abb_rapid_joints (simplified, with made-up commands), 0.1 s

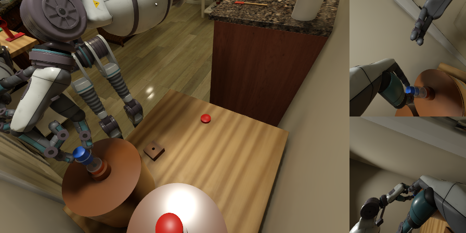R joints -30 13 18 138 88 -22 41, 411 -247 374, 56 80 21, 83 -54 -15, 119, tips 21 -14 152, 30 130 154, 6 130 155. L joints 76 17 -80 102 54 -57 -12, 616 -224 318, 42 1 -91, -1 100 0, 11, tips 22 -35 153, 23 -77 155, 9 -55 78. Torso joints 568. Base. Camera 916 -162 628, -52 36 -77, 67 74 -11
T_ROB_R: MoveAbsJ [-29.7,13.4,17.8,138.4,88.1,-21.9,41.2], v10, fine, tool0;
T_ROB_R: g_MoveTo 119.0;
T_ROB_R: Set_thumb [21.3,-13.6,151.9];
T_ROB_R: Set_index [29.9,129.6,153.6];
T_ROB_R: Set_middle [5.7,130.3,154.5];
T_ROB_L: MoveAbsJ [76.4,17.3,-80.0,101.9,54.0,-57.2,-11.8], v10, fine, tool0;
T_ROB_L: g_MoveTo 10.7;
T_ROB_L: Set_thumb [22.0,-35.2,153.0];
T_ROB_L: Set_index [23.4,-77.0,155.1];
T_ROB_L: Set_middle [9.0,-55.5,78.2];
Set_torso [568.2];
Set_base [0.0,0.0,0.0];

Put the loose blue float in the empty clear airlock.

T_ROB_R: Set_thumb [21.2,-13.5,151.9];
T_ROB_R: Set_index [30.0,129.5,153.6];
T_ROB_L: g_MoveTo 0.0;
T_ROB_L: Set_thumb [22.5,-38.7,152.5];
T_ROB_L: Set_index [23.9,-73.5,154.6];
T_ROB_L: Set_middle [9.0,-55.5,78.1];
Set_base [-0.1,0.0,0.0];
